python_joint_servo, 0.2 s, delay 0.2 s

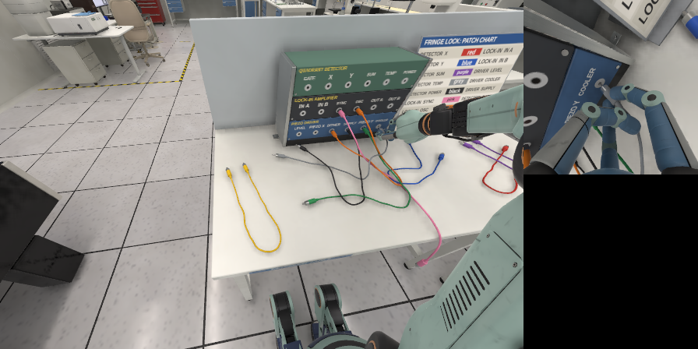R joints 44 9 100 70 40 92, 545 -304 916, 76 -2 -66, -66 1 -76, 18, tips 0 29 108, 9 2 142, -12 4 144. Torso joints 36. Base. Head -9 49. Camera 95 198 1276, 65 -10 -75, -15 -99 0
arm.servo_j([0.764, 0.151, 1.749, 1.223, 0.697, 1.613])
arm.gripper.move(0.018)
arm.move_thumb(0.000, 0.029, 0.108)
arm.move_index(0.009, 0.002, 0.142)
arm.move_middle(-0.012, 0.004, 0.144)
torso.move(0.036)
base.move(0.000, 0.000, 0.000)
head.move(-0.150, 0.851)

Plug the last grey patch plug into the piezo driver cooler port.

arm.servo_j([0.763, 0.152, 1.744, 1.225, 0.698, 1.614])
arm.gripper.move(0.004)
arm.move_thumb(0.000, 0.029, 0.109)
arm.move_index(-0.006, -0.003, 0.134)
arm.move_middle(0.005, -0.002, 0.135)
head.move(-0.153, 0.851)
